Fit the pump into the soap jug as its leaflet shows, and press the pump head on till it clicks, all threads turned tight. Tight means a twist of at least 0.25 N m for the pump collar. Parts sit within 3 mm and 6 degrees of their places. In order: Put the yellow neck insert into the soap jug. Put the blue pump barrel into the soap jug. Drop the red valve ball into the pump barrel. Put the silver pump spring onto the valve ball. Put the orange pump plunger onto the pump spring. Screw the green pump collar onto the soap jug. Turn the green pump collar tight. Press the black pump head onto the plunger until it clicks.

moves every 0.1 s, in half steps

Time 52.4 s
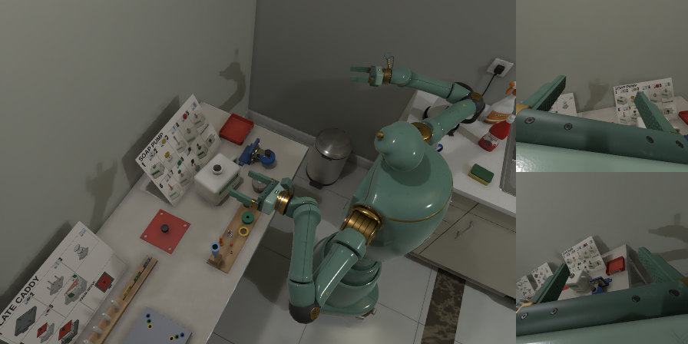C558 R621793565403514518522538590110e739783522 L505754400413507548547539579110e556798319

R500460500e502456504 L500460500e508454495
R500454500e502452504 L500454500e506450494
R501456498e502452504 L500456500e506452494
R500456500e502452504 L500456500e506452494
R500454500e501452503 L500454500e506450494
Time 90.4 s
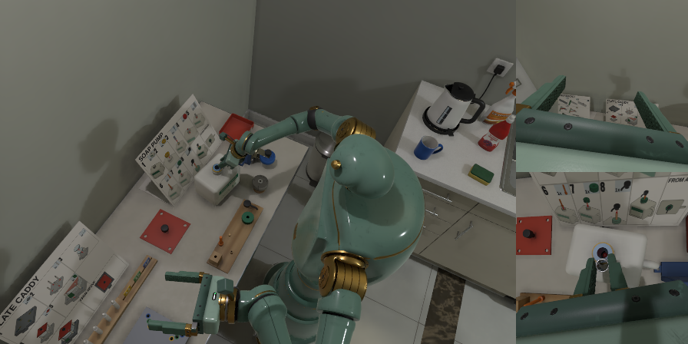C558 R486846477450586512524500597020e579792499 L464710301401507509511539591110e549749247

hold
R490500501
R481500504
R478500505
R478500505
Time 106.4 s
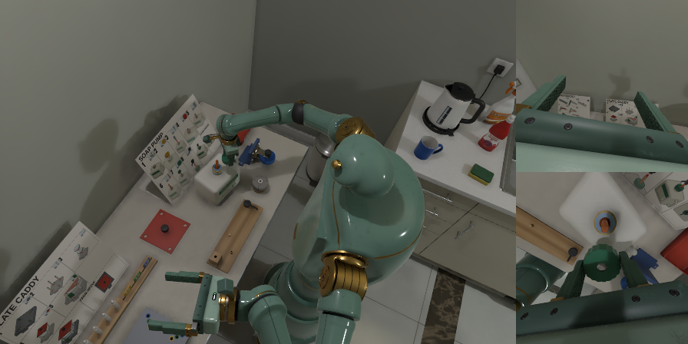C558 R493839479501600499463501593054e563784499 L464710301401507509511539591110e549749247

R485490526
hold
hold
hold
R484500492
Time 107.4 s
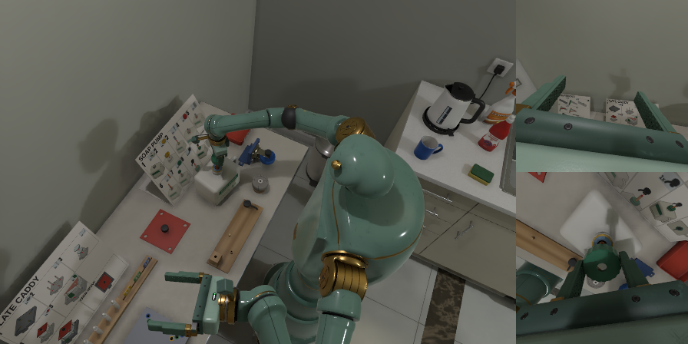C558 R483840478501600500463501593054e554784492 L464710301401507509511539591110e549749247

R494538498
R498522499
R500512500
R501508498
hold
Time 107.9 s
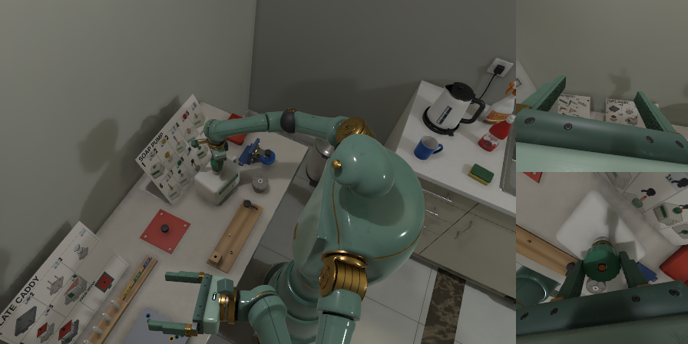C558 R482846477500600500463500593054e553787490 L464710301401507509511539591110e549749247

R502502501
hold
hold
R500516500
R500534500
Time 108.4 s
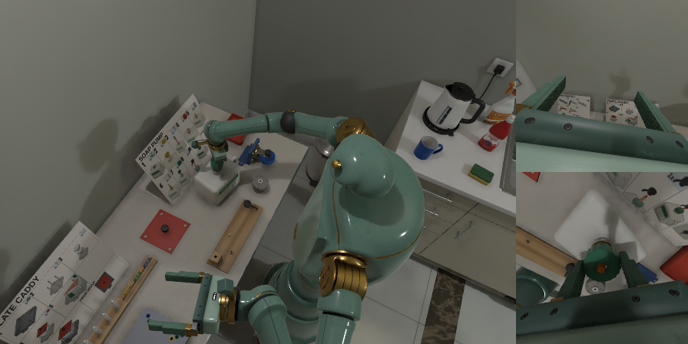C558 R482849478500600500463501593054e553787489 L464710301401507509511539591110e549749247

R500534500
R502522501
R502514501
R500512500
R500510500
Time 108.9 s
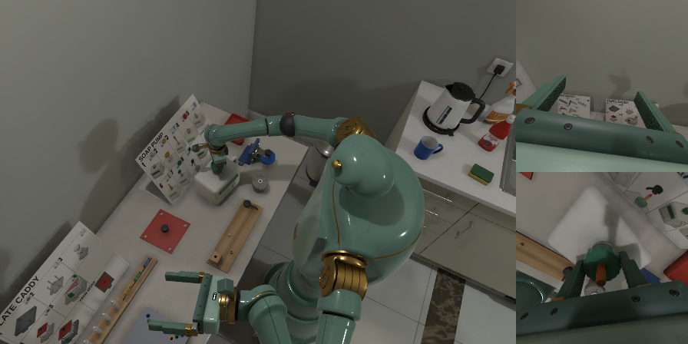C558 R482854478500600500463501593054e553789487 L464710301401507509511539591110e549749247

R500510500
R501508498
hold
hold
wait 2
R502502501
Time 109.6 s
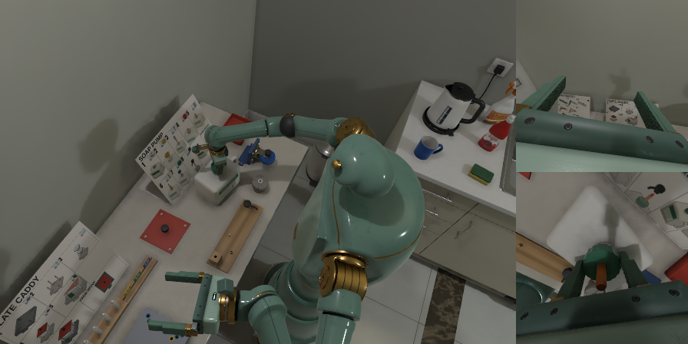C558 R482856478500600500463500593054e553790487 L464710301401507509511539591110e549749247

R502506501500508500500
R500506500500546500500
R500504500501586498500
R500504500501608498500
R500504500501610498500
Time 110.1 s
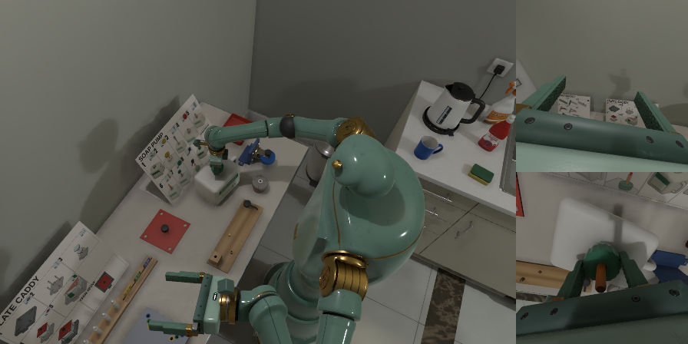C558 R482856478500600500504500600054e553790486 L464710301401507509511539591110e549749247

R500504500501612498500
R502504501501612498500
R502504501501612498500
R502504501501614498500
R502504501499612497500
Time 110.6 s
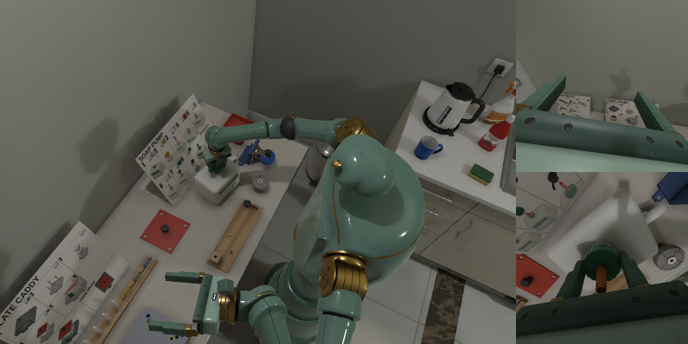C558 R482856478500600500591500541054e553792485 L464710301401507509511539591110e549749247

R502504501499612497500
R502504501499614497500
R502504501499612497500
R502504501499612497500
R503504499499612497500
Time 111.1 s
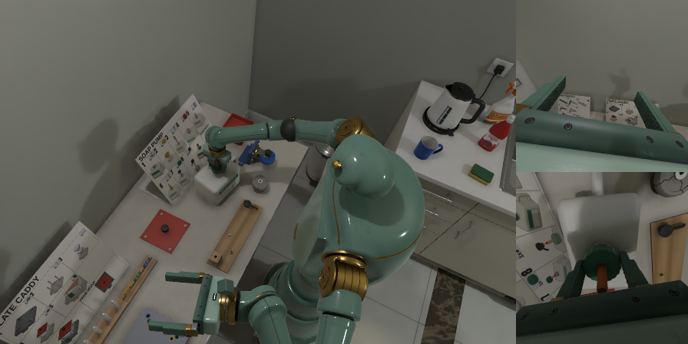C558 R482857478499600500588501453054e554793484 L464710301401507509511539591110e549749247

R503504499499612497500
R503504499498612496500
R503504499498614496500
R503504499498612496500
R503504499498612499500e502514487
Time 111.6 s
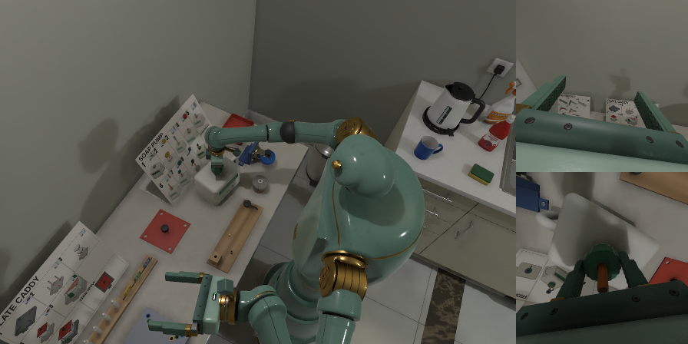C558 R482857478500600500496500400054e554794482 L464710301401507509511539591110e549749247

R501504498498612499500
R501504498498614499500
R501504498498612499500
R501504498498612499500
R501504498498612499500
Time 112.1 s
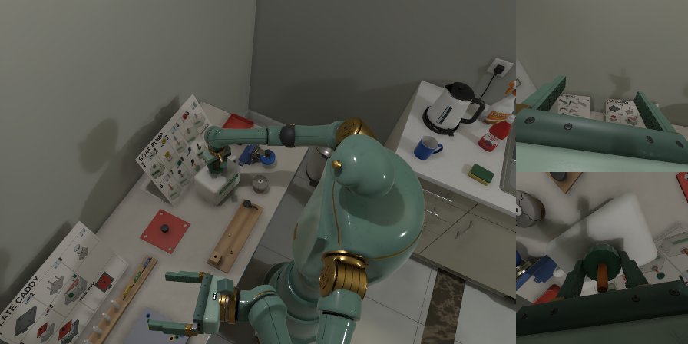C558 R482857478500600500413500451054e554797479 L464710301401507509511539591110e549749247

R501504498498612499500
R501504498500614500500
R501504498501612498500
R501504498499608497500
R501504498498586499500
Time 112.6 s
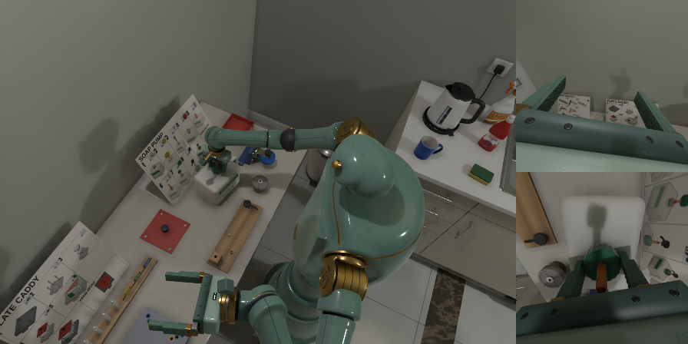C558 R482857478500600500412500548054e554800476 L464710301401507509511539591110e549749247

R499504497498562499500e497516472
R496502495500548500500e490532424
R496502495498546499500e480534391
R496502495498552499500e469520379
R496502495500564500500e456498373
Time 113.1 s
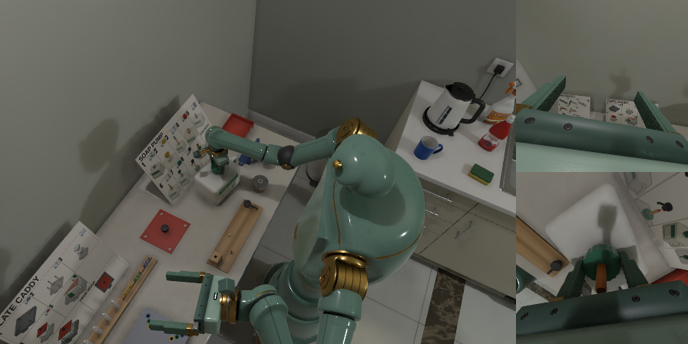C558 R482857478500600500446500584054e551806457 L464710301401507509511539591110e549749247

R496502495499576502500e443472372
R497504493498564499500e449464402
R498504492498534499500
hold
hold
